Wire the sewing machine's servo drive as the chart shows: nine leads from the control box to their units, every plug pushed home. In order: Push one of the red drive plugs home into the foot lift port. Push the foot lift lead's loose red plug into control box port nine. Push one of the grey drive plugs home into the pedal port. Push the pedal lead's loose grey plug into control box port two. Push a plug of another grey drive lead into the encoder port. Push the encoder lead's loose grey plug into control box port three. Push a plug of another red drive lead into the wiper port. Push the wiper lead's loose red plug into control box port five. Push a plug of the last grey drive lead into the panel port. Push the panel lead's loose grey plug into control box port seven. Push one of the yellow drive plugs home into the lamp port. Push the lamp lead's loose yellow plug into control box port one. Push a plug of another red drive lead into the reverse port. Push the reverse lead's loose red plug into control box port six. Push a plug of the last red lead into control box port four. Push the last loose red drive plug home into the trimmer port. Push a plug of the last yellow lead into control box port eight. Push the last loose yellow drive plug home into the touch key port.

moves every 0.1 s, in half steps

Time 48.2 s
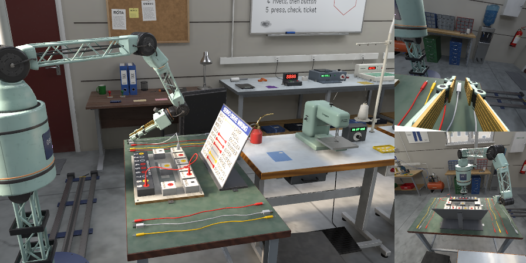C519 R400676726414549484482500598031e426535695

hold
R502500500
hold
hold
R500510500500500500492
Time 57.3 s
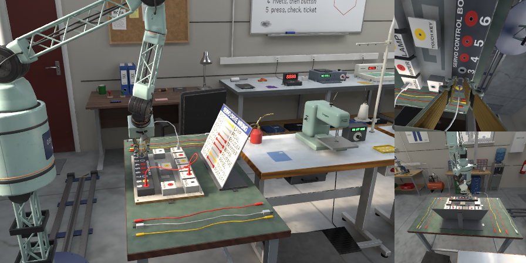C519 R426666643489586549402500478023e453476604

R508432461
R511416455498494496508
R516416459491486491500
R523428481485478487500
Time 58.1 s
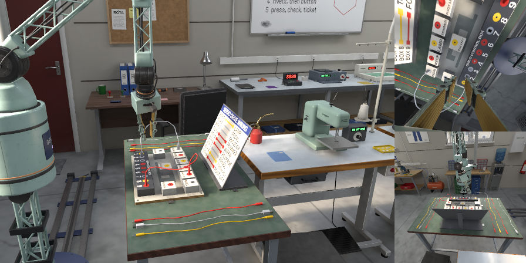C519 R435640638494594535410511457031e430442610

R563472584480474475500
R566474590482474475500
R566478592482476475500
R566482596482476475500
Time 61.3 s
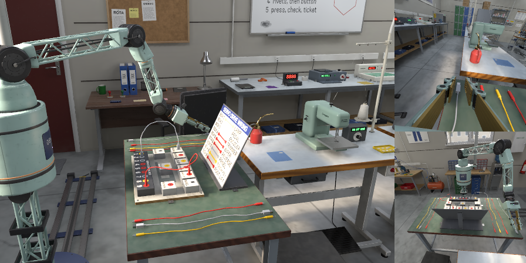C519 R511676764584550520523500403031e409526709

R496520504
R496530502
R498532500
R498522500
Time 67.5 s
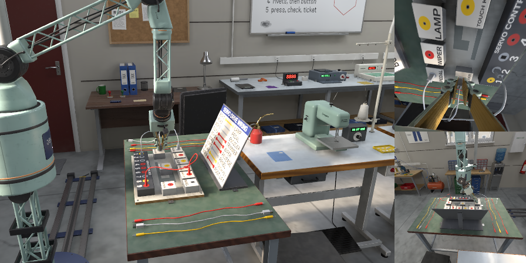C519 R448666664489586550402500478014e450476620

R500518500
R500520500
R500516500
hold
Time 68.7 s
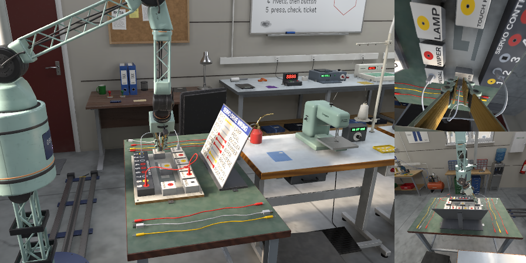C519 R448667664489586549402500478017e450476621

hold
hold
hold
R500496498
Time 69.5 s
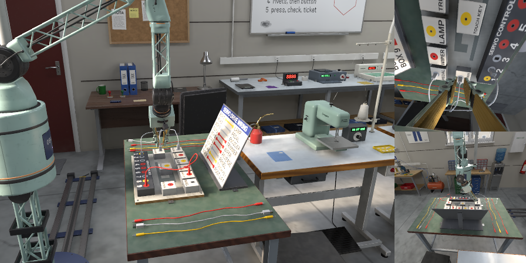C519 R449657658490587549402501479023e447469616

R507414455490516499500
R498426472484524499500
R487444491480528499500
R479462511478530499500
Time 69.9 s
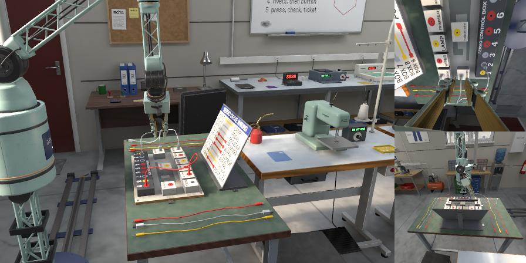C519 R448642653500592540400501497031e436449614

R469470524476532499500
R462474532476532499500
R460478537476532501500
R460484541476530501500
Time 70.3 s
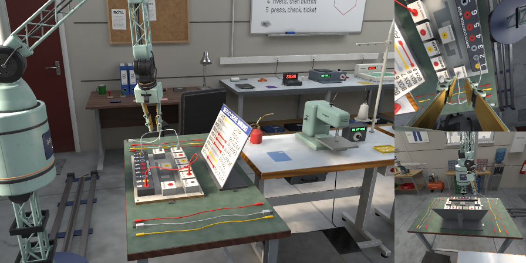C519 R441637660508597524402502521031e421439631

R461488543478530501500
R459492545480528503500
R461494544480526505500
R465498546482526505500
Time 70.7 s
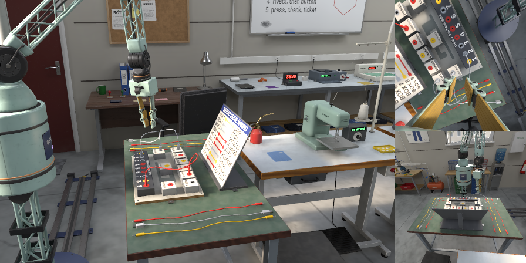C519 R433635670509599508409505541031e408435649

R461500548482528507500
R459502551483530511500
R455506557483530515500
R458506561485530519500
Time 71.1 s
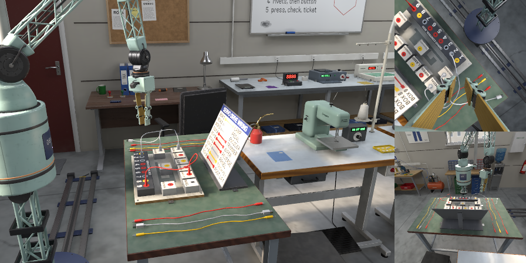C519 R424635681501600493420505560031e400437663

R464508558485530521500
R469508558487528523500
R472512560489528525500
R475516558492528527500
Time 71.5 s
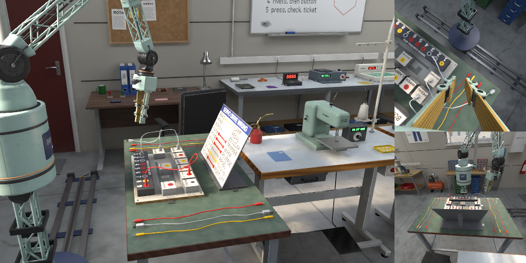C519 R417637694483597484435501576031e399445674

R477520553494528526500
R479524553494528526500
R481528551494526528500
R485532549496526528500
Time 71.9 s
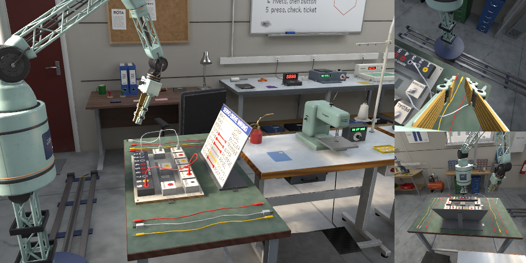C519 R412642706461591483451496587031e405459681

R487536549496528528500
R485536547496530528500
R485540547496528528500
R485540545496528528500
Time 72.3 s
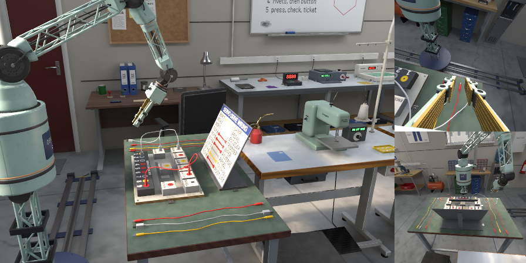C519 R408649716441580487470494595031e414477686

R485542545496528528500
R485546543496530528500
R484548541496530528500
R482550541498530528500
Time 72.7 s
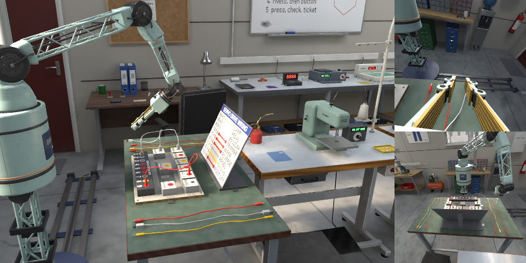C519 R404658727425566496491496600031e422499689

R480556541498530526500
R480564539496530526500
R480564529497524522500
R483560519501518514500
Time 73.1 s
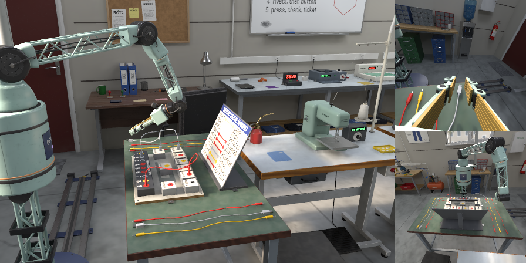C519 R399669734415553506507500600031e427522691

R488544507502512506500
R496528498502508502500
R502514496
hold
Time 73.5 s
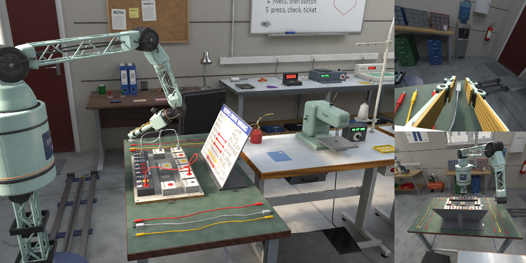C519 R397675736414549511512499599031e429529690

hold
hold
hold
R498512498498500500493
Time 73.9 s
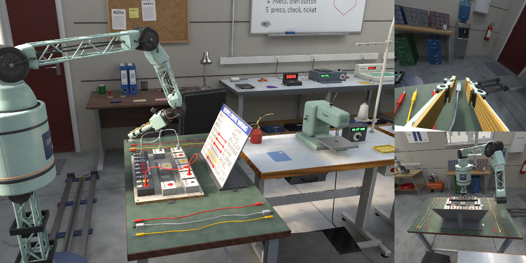C519 R398676735414550511513499599031e429529690

R498522498498498500500
R498530498
R500528500
R500520500
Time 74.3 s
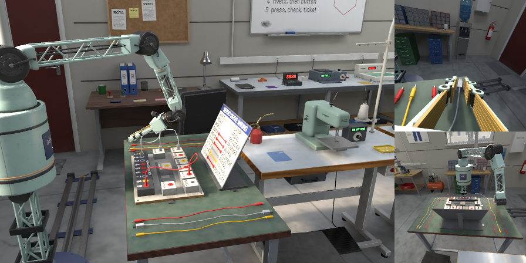C519 R397682735414550510511500599024e429534691

R500512500
hold
hold
hold
R500502500500500498490
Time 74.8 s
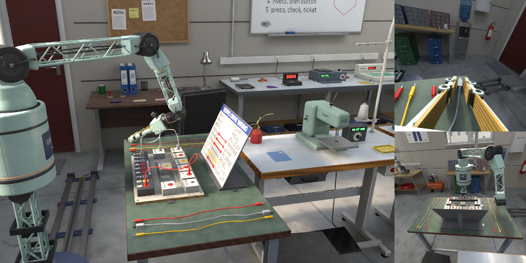C519 R397682735414550510512500599024e429536691

R500502500500500498490
R500502500500500498490
R500502500500500500490
R500502500500500500493
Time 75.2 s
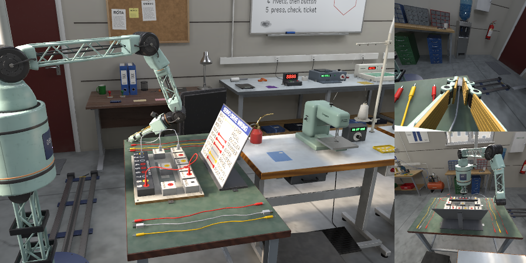C519 R397682735414550510512500599015e429535691

R500502500500500500493
R500502500500500500493
hold
hold
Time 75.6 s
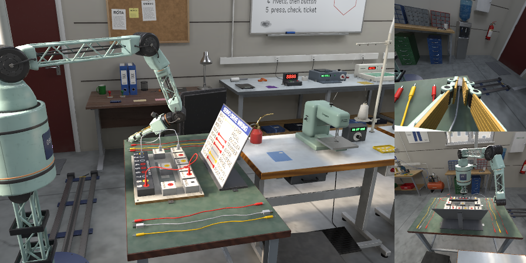C519 R397682735414550510512500599014e429536691

hold
R500496500
R502484498500498498500
R505458484502492492500
R508436467505486486500
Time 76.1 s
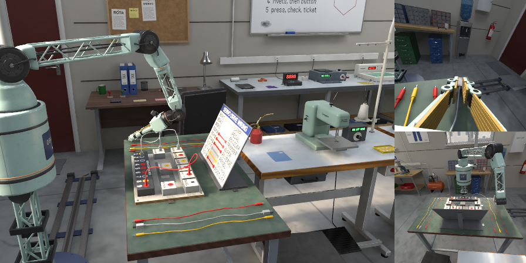C519 R398678734415551509510499600014e429530691

R511430451507478480500
R512436439507470478500
R514444435507466478500
R514448433507466476500
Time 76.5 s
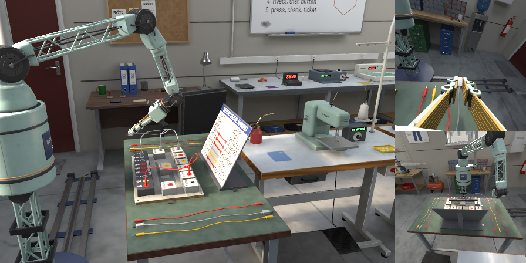C519 R400665722423564500492491599014e426505687

R514452433507468476500
R512452431507468476500
R514454429507466476500
R514456431506466474500
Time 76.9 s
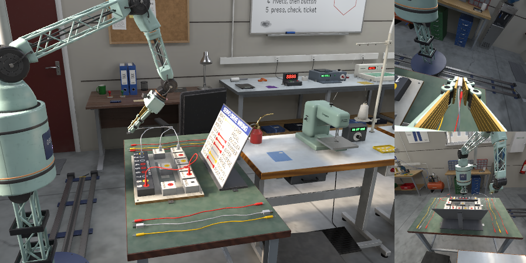C519 R403655707437577491470486594014e420482683

R514458429506468474500
R514458429507468476500
R514460427507468476500
R516462427507468476500
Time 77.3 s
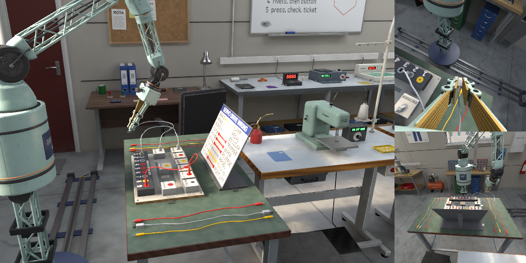C519 R406647694453587486450486586014e412462676

R514464427506470474500
R516464427506470474500
R516466427507470476500
R515466425509468477500
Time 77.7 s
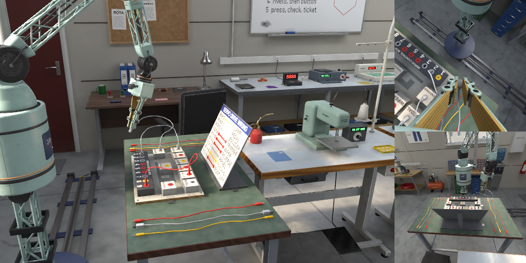C519 R409639676475596486429492570014e405445667

R518470427509468477500
R520472427511470477500
R524474426513470479500
R528476426513470481500
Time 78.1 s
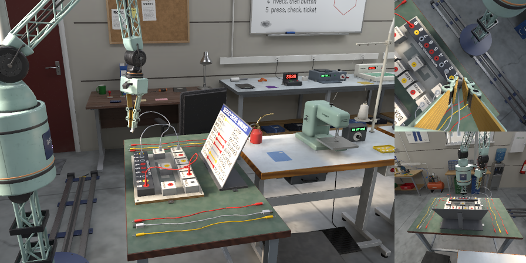C519 R413633660493600493414498552014e402433654

R528482430515470485500
R530488434517470487500
R532492440517470489500
R533498446520472493500
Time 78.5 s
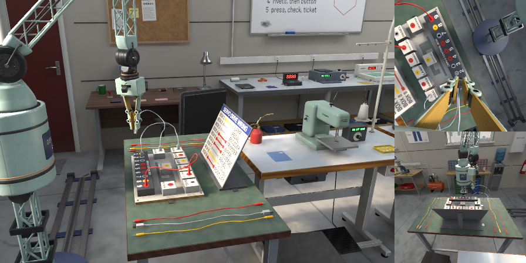C519 R419631646504600506405502531014e408429637

R531510454520472495500
R525520456522470497500
R522526465526470496500
R518534471526472498500
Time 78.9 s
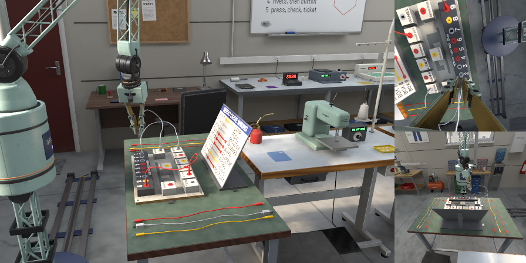C519 R425634637503597523400501510014e421434617

R515544479526472500500
R513556483526472502500
R509570487526472504500
R507582492524474505500
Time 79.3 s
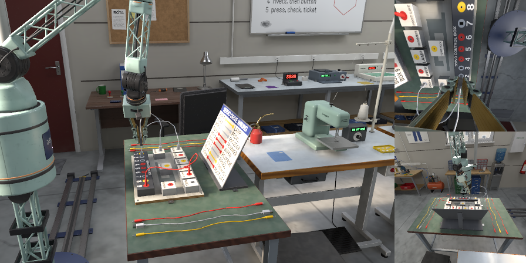C519 R427644634496592539400500491014e439451600

R506578496518482501500
R502564498510490499500
R500544498504496498500
R502528500
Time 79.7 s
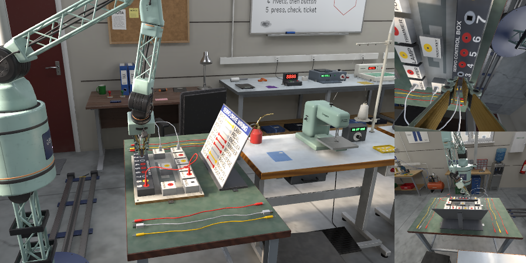C519 R428659633489587549402499478014e451470592

R500516500
R500510500
hold
hold
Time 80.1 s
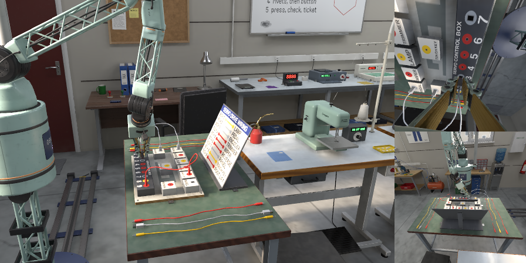C519 R428662633490587549402500479014e453472593

hold
hold
hold
hold
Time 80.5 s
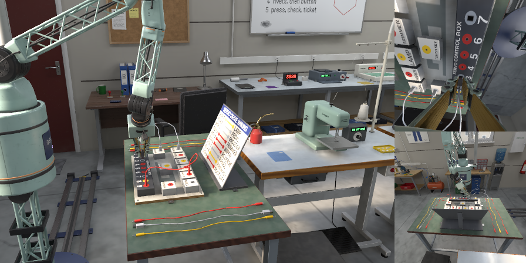C519 R428662633490587549402500479014e453472593

hold
R498506500
R498510500
R498512502502498500500
R498510500
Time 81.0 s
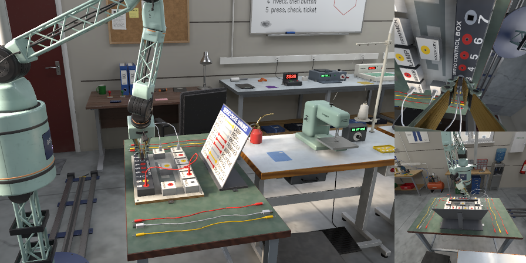C519 R428664633489587549402500478014e454474593

R500510500
R500512500
R500516500
R500518500
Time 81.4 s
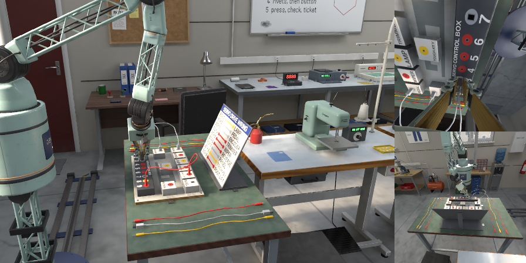C519 R428666633489586550402501478014e455477592

R500518500
R500522500
R500522500
R500514502
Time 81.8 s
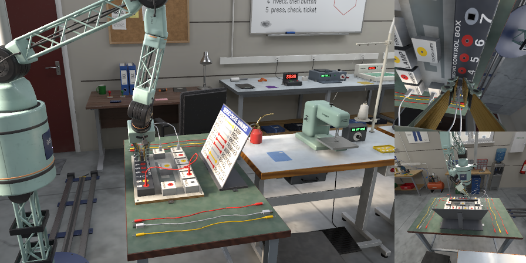C519 R428668633489585551402501478014e456479591

R498504500
R498498500
R500496500
R500496500498500502500
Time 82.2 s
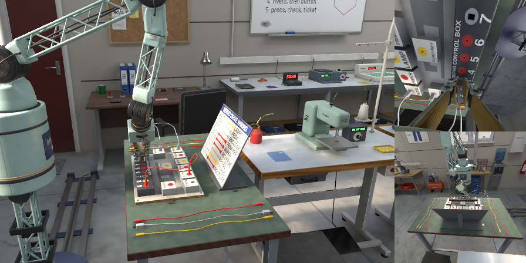C519 R428668633489586550402501478014e455478592

hold
hold
R498496498500500500510
R500496498500500500509
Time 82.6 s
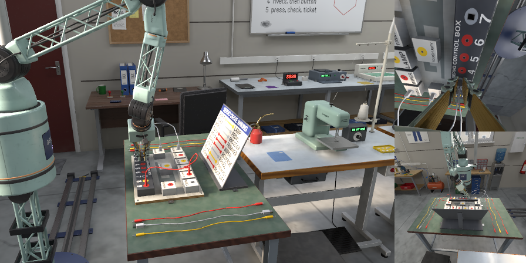C519 R428668633489587549402500478014e455478593

hold
hold
R500500500
hold
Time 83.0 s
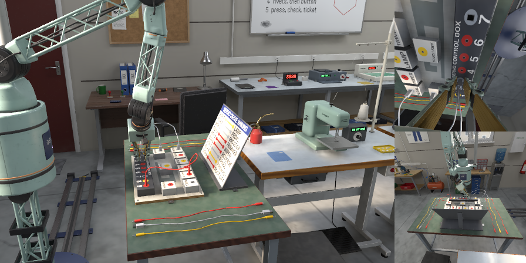C519 R428667633489587549402500478023e455477592

R500500500
R500492496
R501480490
R506454474
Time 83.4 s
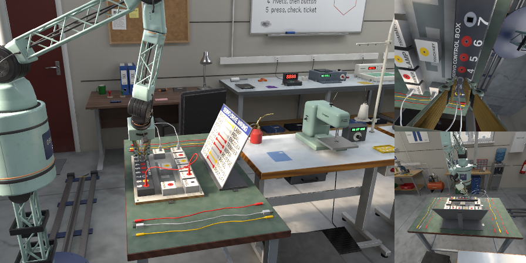C519 R428665632489587549402500478023e454475591

R510430461500498500505
R511416455496492496500
R514418459491484491500
R523434479485478485500
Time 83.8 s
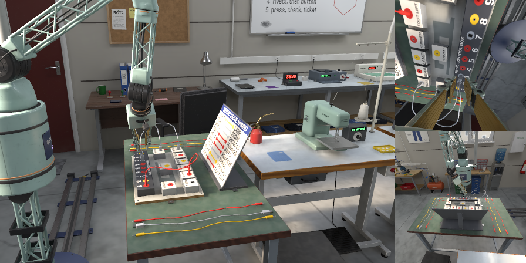C519 R431647622491589545404505471028e444456584

R530452500483472483500
R542466527481470483500
R553472541479470481500
R559476552479472479500
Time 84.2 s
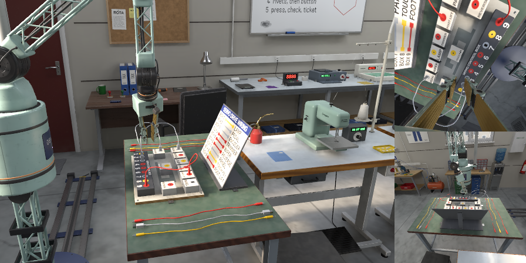C519 R440639628495595531414512450028e433443598

R564478560481474479500
R568480566481474479500
R566484568481474477500
R566488570483474477500
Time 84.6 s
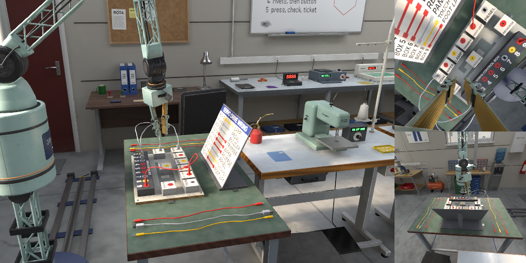C519 R454636642505598517428515432028e426438617

R568488570483474477500
R571488572482474475500
R571490576482474473500
R571492576484476475500
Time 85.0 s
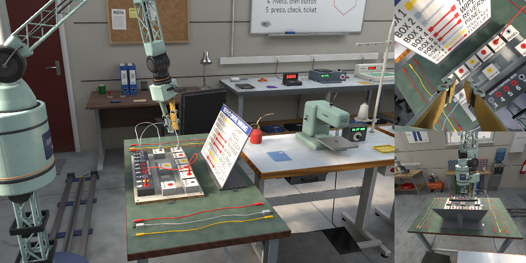C519 R467636656519598507446516418028e421440634

R571494576486478475500
R569500578486476473500
R569504586486474471500
R568512588486474471500
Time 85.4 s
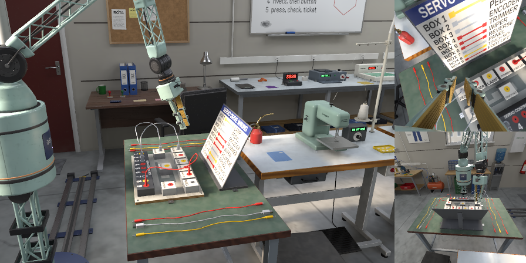C519 R481637672535594502465515408028e418445649

R566520588486476471500
R562530588488476469500
R559536587490474469500
R559542585492474468500
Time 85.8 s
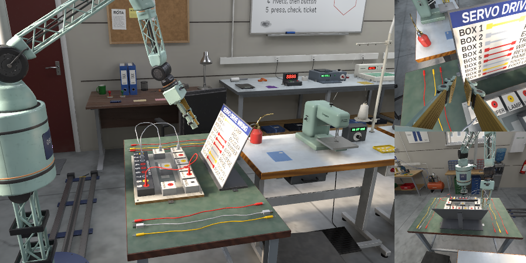C519 R493642689550586501482511402028e419458665

R563548582494474468500
R563554578494474470500
R563560572494474470500
R560568566494476470500
